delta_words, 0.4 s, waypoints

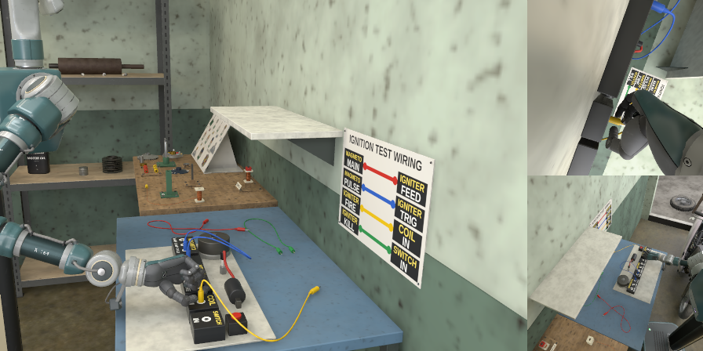R -122 524 974, 82 31 -47, 53 -10 84, 9, tips 17 30 106, 18 65 108, 6 43 74, -10 41 65, -21 39 59. Base. Camera 584, 0 25 97, 100 -2 0

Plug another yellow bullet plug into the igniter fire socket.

R left 17 up 11 away 9 tipaway 4 cw 1 tipleft 2 close 1t501500500i500499500m500500500r500500501l500500500 B500500500
